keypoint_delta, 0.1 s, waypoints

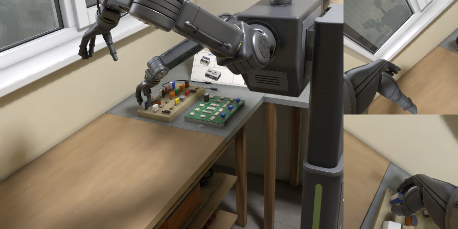R -177 737 1616, 0 100 0, -69 0 73, 33, tips 12 16 104, 20 62 106, 5 62 105, -8 34 55, -18 33 50. L -240 380 1190, 0 100 0, 86 0 -51, 81, tips 13 10 103, 18 -89 104, 3 -90 105, -11 -90 102, -24 -88 86. Base. Camera 796, -4 44 90, 100 9 0

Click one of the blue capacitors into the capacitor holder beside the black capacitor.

R501500500493500504503500496t500505500i500494499m500496500r500500500l500500499 L500500500499500500499500500 B500500500
